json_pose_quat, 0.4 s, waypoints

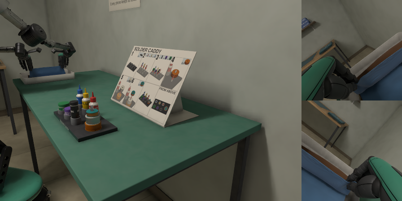R 613 -154 84, 20 30 -93, 55 75 36, 0, tips 14 46 124, 22 52 126, 2 48 126, -13 47 122, -28 49 109. L 457 -21 86, 33 14 -93, -71 -62 -35, 0, tips 15 -44 124, 23 -51 126, 6 -49 126, -13 -47 122, -27 -49 109. Base. Camera -794 -1180 334, 93 22 -30, 24 -97 0
{"right": {"position": [0.613, -0.154, 0.084], "rotation": [0.049, 0.306, 0.934, 0.179], "gripper": 0.000, "thumb": [0.014, 0.046, 0.124], "index": [0.022, 0.052, 0.126], "middle": [0.002, 0.048, 0.126], "ring": [-0.013, 0.047, 0.122], "little": [-0.028, 0.049, 0.109]}, "left": {"position": [0.457, -0.021, 0.086], "rotation": [0.138, -0.890, 0.416, -0.121], "gripper": 0.000, "thumb": [0.015, -0.044, 0.124], "index": [0.023, -0.051, 0.126], "middle": [0.006, -0.049, 0.126], "ring": [-0.013, -0.047, 0.122], "little": [-0.027, -0.049, 0.109]}, "base": [0.000, 0.000, 0.000]}

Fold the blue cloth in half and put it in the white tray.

{"right": {"position": [0.610, -0.159, 0.078], "rotation": [0.054, 0.305, 0.933, 0.182], "thumb": [0.019, 0.079, 0.106], "index": [0.018, 0.029, 0.115], "middle": [0.005, 0.038, 0.120], "ring": [-0.013, 0.048, 0.122], "little": [-0.028, 0.050, 0.109]}, "left": {"position": [0.453, -0.026, 0.079], "rotation": [0.148, -0.886, 0.423, -0.119], "thumb": [0.020, -0.078, 0.105], "index": [0.018, -0.030, 0.116], "middle": [0.005, -0.037, 0.120]}}
